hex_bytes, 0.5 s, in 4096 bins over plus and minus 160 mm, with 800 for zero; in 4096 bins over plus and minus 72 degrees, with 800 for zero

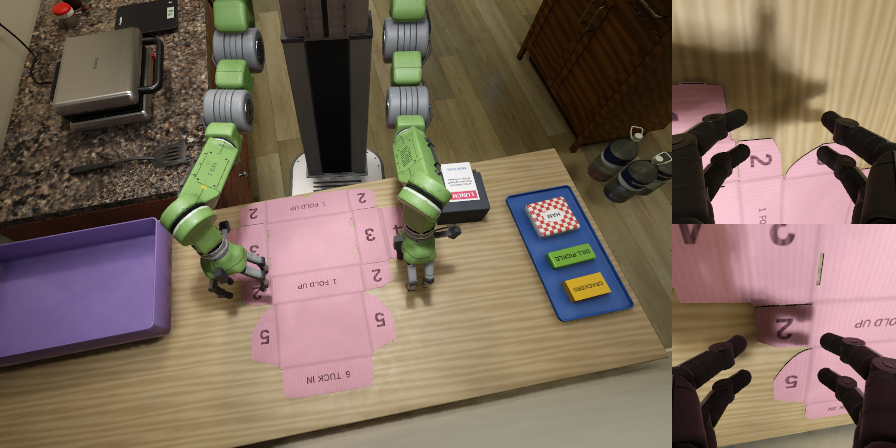R -247 824 246, 16 97 -19, 98 -13 17, 65, tips 18 -40 147, 18 40 147, -18 40 147, -18 -40 147. L 141 825 277, 3 98 -21, 14 -21 -97, 65, tips 18 41 147, 18 -40 146, -18 -40 146, -18 41 146. Base. Camera 897, -4 90 43, 100 4 0

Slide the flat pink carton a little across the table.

82D7B3A078008008007B08008008008008008008008008008008008007EF7DD9F48017F180B7B2800800800800800800800800800800800800800800800
